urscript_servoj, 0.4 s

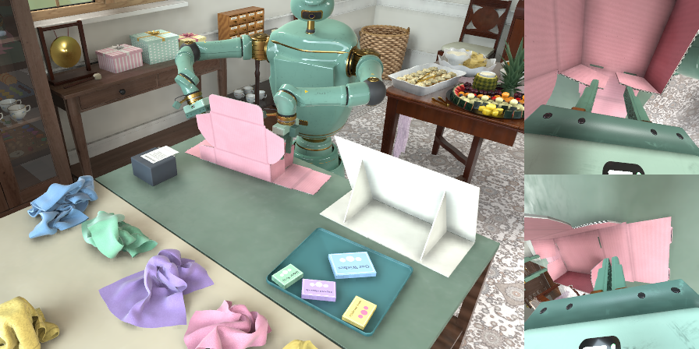R joints 103 54 -94 95 128 -72 58, 574 -211 874, 12 48 -87, -1 -87 -49, 4. L joints 104 28 -93 88 123 -105 1, 567 122 868, 1 -1 -100, -100 4 -1, 46. Torso joints 207. Base. Camera 1829 747 1625, -74 -42 -52, -50 87 1
servoj([1.7895, 0.9395, -1.6344, 1.6550, 2.2274, -1.2637, 1.0059]) # right
rq_move(247) # right
servoj([1.8232, 0.4815, -1.6153, 1.5365, 2.1432, -1.8299, 0.0175]) # left
rq_move(148) # left
set_torso([0.207])
set_base([0.000, 0.000, 0.0000])

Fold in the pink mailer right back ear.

servoj([1.5384, 0.8355, -1.4469, 1.2131, 2.5086, -1.1779, 0.4487]) # right
rq_move(239) # right
servoj([1.8006, 0.4724, -1.6183, 1.5096, 2.1364, -1.8233, -0.0054]) # left
rq_move(144) # left
set_base([0.000, 0.000, -0.0005])
